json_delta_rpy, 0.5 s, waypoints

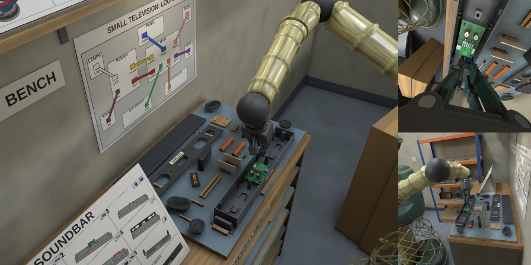R 603 -172 137, -16 -42 -90, 93 -36 0, 12. Base. Camera 631 727 897, 15 -77 -62, -98 -18 -1

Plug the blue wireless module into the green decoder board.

{"arm": {"position": {"x": -13.3, "y": -9.5, "z": -21.6}, "rotation": {"roll": -0.2, "pitch": 0.5, "yaw": -0.2}, "grip": 0.06}}
